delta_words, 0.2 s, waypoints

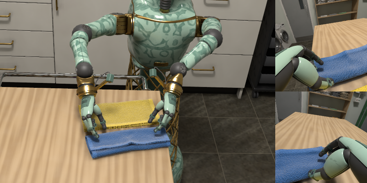R -49 971 1073, 51 80 -30, -38 -10 -92, 25, tips 13 13 105, 13 65 105, 6 37 62. L 120 970 1113, -55 78 -28, -33 10 94, 24, tips 13 -14 104, 13 -65 105, 6 -36 62. Camera 1869, 4 60 80, 100 -7 0

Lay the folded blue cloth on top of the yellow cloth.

R left 1 down 13 tipaway 1 tipleft 2 close 1t500499500m500499499 L down 13 open 1t500500500i500500500m500500500
